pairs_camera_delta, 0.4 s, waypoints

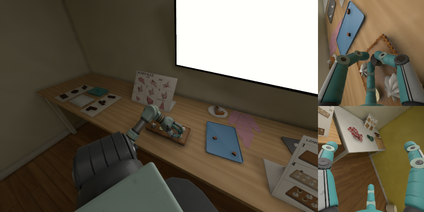R 457 243 -251, 95 17 25, 21 23 -95, 142, tips 0 -82 147, 71 41 147, -71 41 147. L 136 175 690, 77 60 21, -51 78 -36, 16, tips 0 17 146, 11 -6 144, -16 -9 146. Base. Head 56 37. Camera 620, 0 -79 -61

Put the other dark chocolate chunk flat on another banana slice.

R: position x=-1 y=+0 z=+0 | L: position x=+0 y=+5 z=+4 rotation rx=+0.1 ry=-0.1 rz=+0.1 grip=-15 thumb thumb_x=+0 thumb_y=-3 thumb_z=-1 index index_x=+1 index_y=+0 index_z=+0 middle middle_x=+2 middle_y=+3 middle_z=-2 | base forward=+0 left=+0 turn_left=+0.0
